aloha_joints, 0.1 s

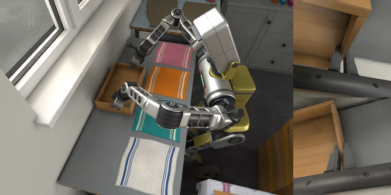R joints 120 56 -122 114 -110 67 76, 508 -271 59, 52 -12 -85, -23 -97 0, 8. L joints 117 17 -124 88 -91 48 60, 581 50 59, 52 -12 -85, 23 97 0, 8. Torso joints 239. Base. Camera 393 681 931, 0 -62 -78, -100 0 0
[2.041, 0.297, -2.163, 1.535, -1.588, 0.841, 1.053, 0.07, 2.095, 0.970, -2.133, 1.997, -1.914, 1.161, 1.328, 0.07, 0.239, 0.000, 0.000, 0.000]

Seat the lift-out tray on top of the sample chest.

[2.045, 0.300, -2.170, 1.548, -1.611, 0.830, 1.068, 0.00, 2.093, 0.968, -2.132, 1.993, -1.905, 1.162, 1.322, 0.00, 0.240, 0.000, 0.000, 0.000]
